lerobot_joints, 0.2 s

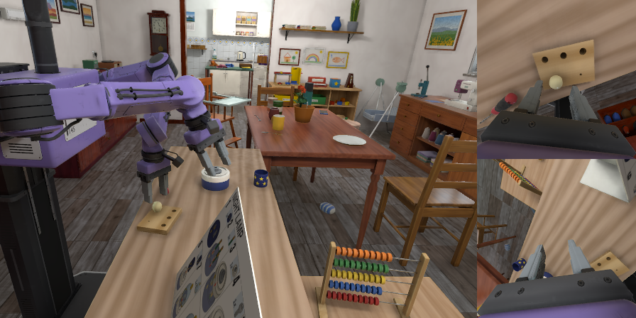R joints 111 45 75 100 64 84 80, 587 -170 1004, 38 6 -92, -68 -65 -33, 46. L joints 110 -2 62 96 90 72 36, 384 -88 858, 0 0 -100, -52 -85 0, 54. Torso joints 717. Base. Camera 643 -925 1328, 0 93 -37, 100 2 5
{"right_j1.pos": 111.0, "right_j2.pos": 45.2, "right_j3.pos": 74.6, "right_j4.pos": 100.4, "right_j5.pos": 63.5, "right_j6.pos": 84.2, "right_j7.pos": 80.1, "right_grip.pos": 49, "left_j1.pos": 110.1, "left_j2.pos": -2.3, "left_j3.pos": 62.3, "left_j4.pos": 95.7, "left_j5.pos": 89.7, "left_j6.pos": 72.3, "left_j7.pos": 36.2, "left_grip.pos": 57, "t1.pos": 717.0, "forward.pos": 0.0, "left.pos": 0.0, "turn_left.pos": 0.0}

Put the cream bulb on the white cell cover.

{"right_j1.pos": 111.0, "right_j2.pos": 45.1, "right_j3.pos": 74.6, "right_j4.pos": 100.3, "right_j5.pos": 63.5, "right_j6.pos": 84.2, "right_j7.pos": 80.1, "right_grip.pos": 49, "left_j1.pos": 108.6, "left_j2.pos": -2.8, "left_j3.pos": 61.2, "left_j4.pos": 95.1, "left_j5.pos": 88.8, "left_j6.pos": 71.0, "left_j7.pos": 36.9, "left_grip.pos": 49, "t1.pos": 717.0, "forward.pos": 0.0, "left.pos": 0.0, "turn_left.pos": 0.0}
